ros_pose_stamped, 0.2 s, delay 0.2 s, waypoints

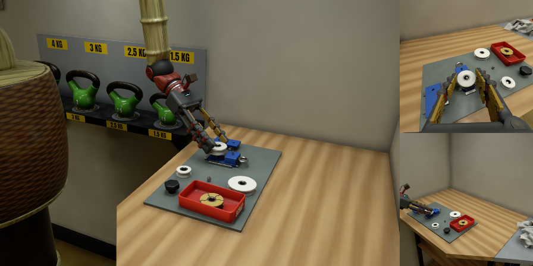R 405 -441 914, -12 -82 -56, -99 14 1, 50. Base. Camera -324 -907 1303, 75 53 -39, 59 -81 2
pose: {position: {x: 0.4048, y: -0.4410, z: 0.9144}, orientation: {x: 0.580, y: -0.667, z: 0.304, w: 0.355}}
gripper: {position: 0.0497}
base: {forward: 0.0000, left: 0.0000, turn_left: 0.000}

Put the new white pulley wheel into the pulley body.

pose: {position: {x: 0.4033, y: -0.4411, z: 0.9116}, orientation: {x: 0.583, y: -0.666, z: 0.302, w: 0.354}}
gripper: {position: 0.0408}
base: {forward: 0.0001, left: 0.0000, turn_left: 0.000}
